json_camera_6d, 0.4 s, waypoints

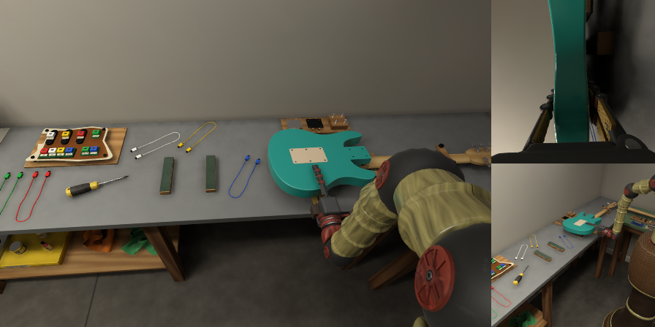R 239 41 942, -9 -74 67, -2 67 74, 44. Base. Camera 832, 3 -62 -78
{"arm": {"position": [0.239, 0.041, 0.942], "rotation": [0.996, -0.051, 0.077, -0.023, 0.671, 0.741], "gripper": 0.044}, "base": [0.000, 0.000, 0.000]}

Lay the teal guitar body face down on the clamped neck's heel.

{"arm": {"position": [0.241, 0.043, 0.943], "rotation": [0.997, -0.043, 0.069, -0.029, 0.612, 0.791], "gripper": 0.034}, "base": [0.000, 0.000, 0.000]}
